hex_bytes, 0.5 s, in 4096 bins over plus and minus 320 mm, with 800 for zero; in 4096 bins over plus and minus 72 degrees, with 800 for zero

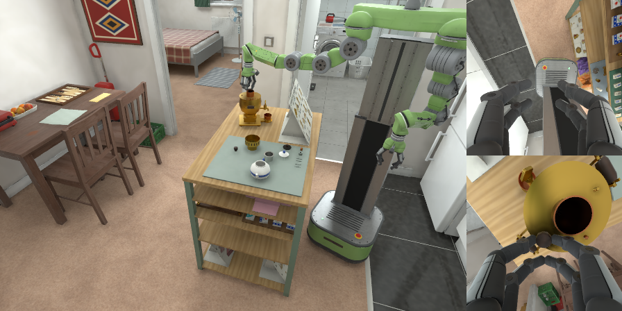R 89 712 1772, 0 100 -1, -70 -1 -72, 20, tips 19 -18 146, 18 17 146, -18 7 142, -18 -6 142. L 776 858 1108, 0 100 0, -78 0 62, 40, tips 18 28 146, 18 -28 146, -18 -28 146, -18 28 146. Base. Camera 1794, -1 58 81, 100 2 0

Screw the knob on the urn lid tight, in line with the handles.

8157BB8028007FDBFFF60800800800800800800800800800800800800800800800800800800AEF800800800800800800800800800800800800800800800
